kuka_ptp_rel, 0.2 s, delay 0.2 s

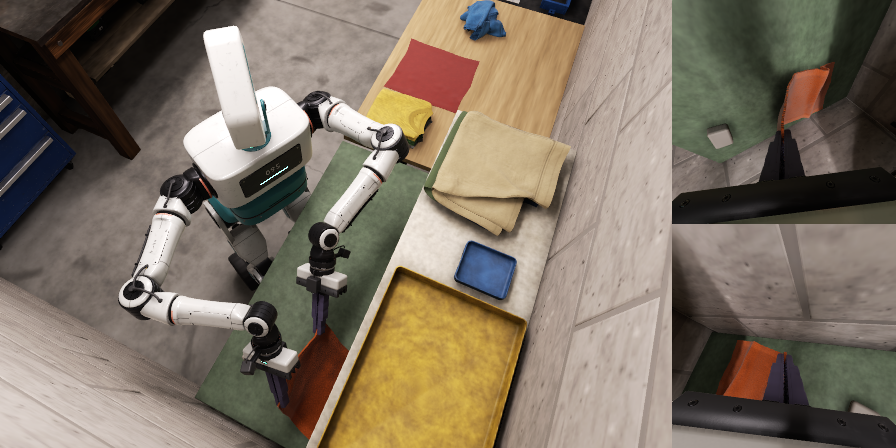R joints 102 47 -91 90 -117 85 -73, 640 -336 167, 54 -28 -79, -79 -49 -37, 3. L joints 112 7 -105 90 -106 43 24, 558 -157 170, 54 -51 -67, 84 40 37, 3. Torso joints 239. Base. Camera 779 -263 1298, -35 27 -90, 62 78 -1

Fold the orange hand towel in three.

R: PTP_REL {A1 1.54, A2 -0.42, A3 1.05, A4 0.91, A5 0.83, A6 1.77, A7 1.05}
R: GRIP(1.2)
L: PTP_REL {A1 2.93, A2 1.61, A3 0.02, A4 2.20, A5 1.36, A6 0.53, A7 0.00}
L: GRIP(0.0)
